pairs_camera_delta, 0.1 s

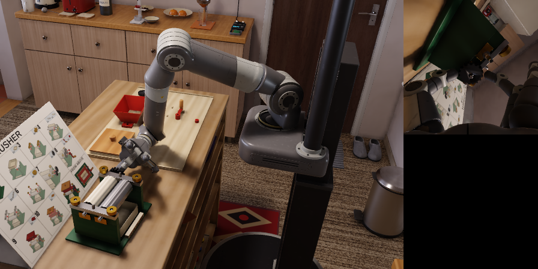R -264 124 1242, -30 48 -83, 61 -57 -55, 56, tips 0 -40 164, 30 123 159, 0 40 167, -30 120 161. Base. Camera 877, 4 -85 -53

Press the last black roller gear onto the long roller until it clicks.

position x=+0 y=+0 z=+0 grip=+1 thumb thumb_x=+0 thumb_y=-1 thumb_z=+0 index index_x=+0 index_y=+2 index_z=-1 middle middle_x=+0 middle_y=+1 middle_z=+1 ring ring_x=+0 ring_y=+5 ring_z=-4 | base forward=+0 left=+0 turn_left=+0.0
